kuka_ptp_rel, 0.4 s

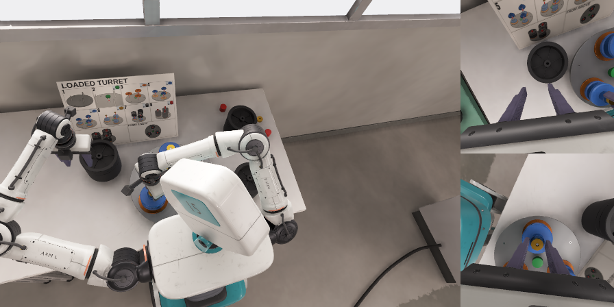R joints 134 -12 -107 92 -45 68 158, 296 126 149, 0 0 -100, 94 33 0, 43. L joints 122 61 -103 98 107 -103 25, 438 346 203, 0 0 -100, -20 -98 -1, 57. Torso joints 330. Base. Camera -26 146 1196, 35 -30 -89, -28 -94 20

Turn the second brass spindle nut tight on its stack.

R: PTP_REL {A1 -3.07, A2 0.91, A3 2.37, A4 -0.03, A5 -3.72, A6 2.21, A7 -14.15}
R: GRIP(42.4)
L: PTP_REL {A1 -0.03, A2 -0.05, A3 -0.01, A4 -0.06, A5 -0.01, A6 0.02, A7 -0.01}
